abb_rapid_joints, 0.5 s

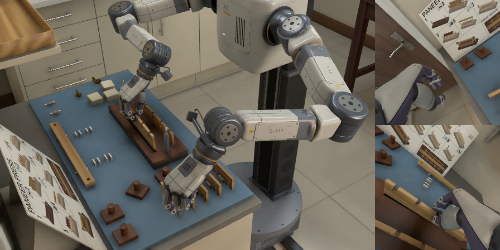R joints 76 26 -88 115 40 -90 89, 509 -25 899, 0 0 -100, 100 -2 0, 2, tips 15 40 125, 24 57 126, 7 56 126, -10 42 56, -22 42 51. L joints 61 68 -51 89 69 -66 17, 610 455 974, 0 0 -100, -100 0 0, 20, tips 15 -29 124, 24 -64 125, 6 -64 125, -9 -40 66, -21 -39 60. Torso joints 665. Base. Camera 951 1096 1758, -39 -69 -60, -86 52 -3
T_ROB_R: MoveAbsJ [76.5,26.3,-88.3,114.7,40.4,-90.4,88.8], vmax, fine, tool0;
T_ROB_R: g_MoveTo 1.9;
T_ROB_R: Set_thumb [15.2,39.5,124.7];
T_ROB_R: Set_index [24.0,56.6,125.7];
T_ROB_R: Set_middle [6.8,56.3,125.7];
T_ROB_R: Set_ring [-10.0,41.9,56.1];
T_ROB_R: Set_little [-21.8,41.8,50.7];
T_ROB_L: MoveAbsJ [61.0,68.5,-50.8,88.8,69.0,-65.9,16.8], vmax, fine, tool0;
T_ROB_L: g_MoveTo 20.1;
T_ROB_L: Set_thumb [15.1,-28.8,124.4];
T_ROB_L: Set_index [23.8,-63.8,125.1];
T_ROB_L: Set_middle [5.8,-63.9,125.4];
T_ROB_L: Set_ring [-9.5,-40.1,66.3];
T_ROB_L: Set_little [-20.8,-39.0,59.8];
Set_torso [665.0];
Set_base [0.0,0.0,0.0];

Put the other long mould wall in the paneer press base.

T_ROB_R: MoveAbsJ [77.1,24.5,-90.1,114.0,38.2,-92.8,88.1], vmax, fine, tool0;
T_ROB_R: g_MoveTo 0.0;
T_ROB_R: Set_thumb [16.9,51.7,120.6];
T_ROB_R: Set_index [22.9,51.6,122.9];
T_ROB_R: Set_middle [6.3,49.6,122.6];
T_ROB_R: Set_ring [-10.4,41.4,56.8];
T_ROB_R: Set_little [-21.4,41.8,50.6];
T_ROB_L: g_MoveTo 20.3;
T_ROB_L: Set_thumb [15.1,-28.3,124.5];
T_ROB_L: Set_index [23.8,-64.4,125.2];
T_ROB_L: Set_middle [5.8,-64.0,125.5];
T_ROB_L: Set_ring [-9.5,-40.0,66.2];
T_ROB_L: Set_little [-20.4,-39.0,59.8];
